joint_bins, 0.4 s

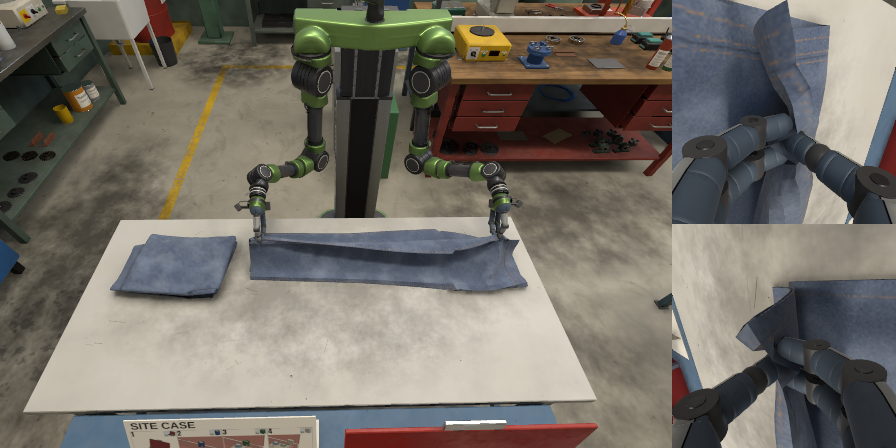R joints 39 -5 121 52 -53 135, 535 -425 115, 64 1 -77, -77 0 -64, 0, tips 0 -7 145, 12 4 147, -12 5 147. L joints 44 0 117 55 -57 133, 540 471 121, 64 0 -77, 77 0 64, 0, tips 0 9 144, 12 -3 146, -12 -3 146. Torso joints 577. Base. Camera 1319 -174 1114, -65 3 -76, 3 100 1

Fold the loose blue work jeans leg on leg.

145 107 117 194 139 61 1 128 128 128 128 128 128 128 128 128 139 111 114 184 144 71 0 128 128 128 128 128 128 128 128 128 128 128 128 128
